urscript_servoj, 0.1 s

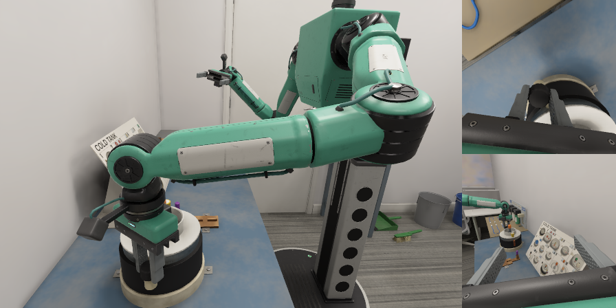R joints 8 27 12 124 -84 69 -52, 514 -222 432, 44 89 -8, 88 -42 21, 110. L joints 42 61 -49 71 -110 81 57, 585 589 129, -1 0 -100, 80 -60 -1, 31. Torso joints 816. Base. Camera 466 941 471, -5 -95 -32, -100 4 4
servoj([0.1436, 0.4772, 0.2093, 2.1635, -1.4622, 1.2064, -0.9089]) # right
rq_move(0) # right
servoj([0.7299, 1.0574, -0.8519, 1.2346, -1.9160, 1.4073, 0.9906]) # left
rq_move(183) # left
set_torso([0.816])
set_base([0.000, 0.000, 0.0000])

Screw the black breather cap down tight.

servoj([0.1445, 0.4770, 0.2085, 2.1618, -1.4624, 1.2065, -0.9094]) # right
servoj([0.7567, 1.0605, -0.8918, 1.2287, -1.9015, 1.3946, 0.5012]) # left
rq_move(190) # left
set_base([0.000, 0.000, -0.0001])
